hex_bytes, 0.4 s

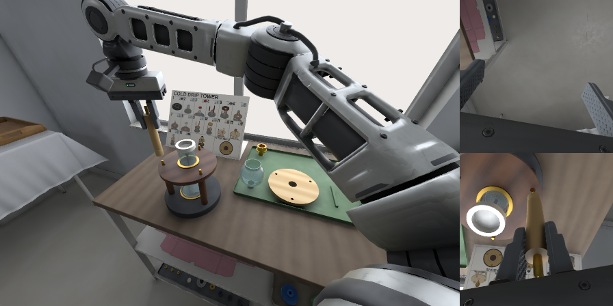R -208 171 386, -2 99 14, -100 -1 -8, 20. L -372 -6 2, 0 100 1, -64 1 -77, 110. Base. Head -31 35. Camera 465, 0 57 82, 100 0 0

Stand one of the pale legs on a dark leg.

8057FA830800800800E95800800800800800800000800800800800800
